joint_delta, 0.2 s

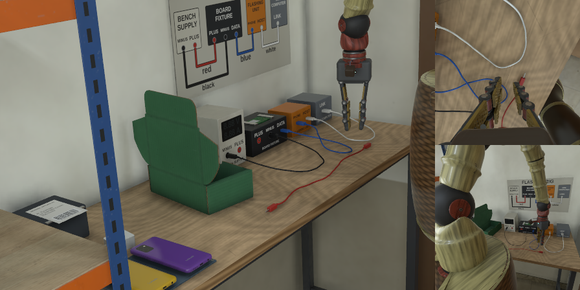R joints 5 29 41 88 1 22 38, 559 -44 71, 0 1 -100, -70 -71 -1, 24. Torso joints 375. Camera -880 1121 617, 85 -43 -31, -47 -88 -7

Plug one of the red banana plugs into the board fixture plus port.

R510488515523501474585499
